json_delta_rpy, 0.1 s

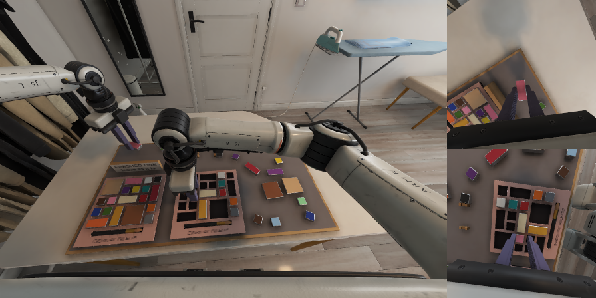R 347 93 861, 0 0 -100, -100 -6 0, 32. L 534 353 875, 1 0 -100, 95 -31 0, 24. Base. Head 0 50. Camera 147 0 1304, 64 0 -76, 0 -100 0

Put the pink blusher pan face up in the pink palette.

{"right": {"position": {"x": -5.8, "y": -14.7, "z": 1.7}, "rotation": {"roll": 0.1, "pitch": -0.1, "yaw": -1.8}, "grip": 0.28}, "left": {"position": {"x": -9.1, "y": -23.6, "z": 4.7}, "rotation": {"roll": 0.1, "pitch": 0.2, "yaw": 1.5}, "grip": 0.13}}
